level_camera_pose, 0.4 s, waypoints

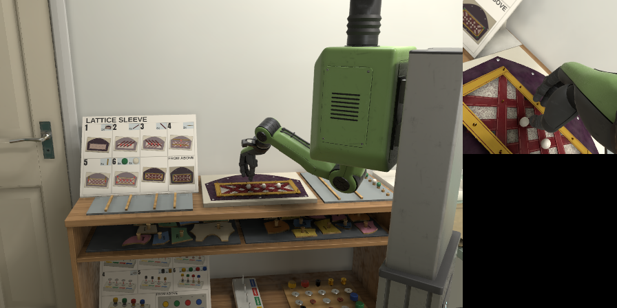R 60 477 1404, -3 100 6, -38 -6 92, 24, tips 15 27 124, 24 66 125, 6 66 125, -10 40 65. Base. Camera 548, 0 27 96, 100 0 0
R515619601497600506462494592024t500500500i500500500m500500500r500500500 B500500500

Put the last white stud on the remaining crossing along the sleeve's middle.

R522620618500600504484496599025i500501500m500501500r500500501
